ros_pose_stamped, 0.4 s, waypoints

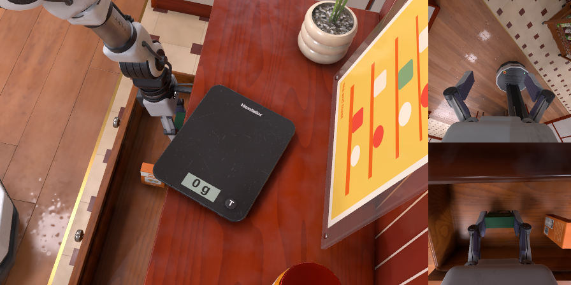R 661 -383 725, 24 -24 -94, -69 -72 0, 48. L 680 248 1051, 0 0 -100, 0 -100 0, 96. Camera 327 -845 1658, 35 36 -87, 82 -57 9
right_pose: {position: {x: 0.6611, y: -0.3829, z: 0.7251}, orientation: {x: 0.914, y: -0.368, z: 0.160, w: 0.064}}
right_gripper: {position: 0.0483}
left_pose: {position: {x: 0.6798, y: 0.2482, z: 1.0514}, orientation: {x: -1.000, y: 0.000, z: 0.000, w: 0.000}}
left_gripper: {position: 0.0960}

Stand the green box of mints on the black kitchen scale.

right_pose: {position: {x: 0.6116, y: -0.3791, z: 0.8719}, orientation: {x: 0.914, y: -0.368, z: 0.159, w: 0.064}}
right_gripper: {position: 0.0424}
left_pose: {position: {x: 0.6799, y: 0.2481, z: 1.0514}, orientation: {x: -1.000, y: 0.000, z: 0.000, w: 0.000}}
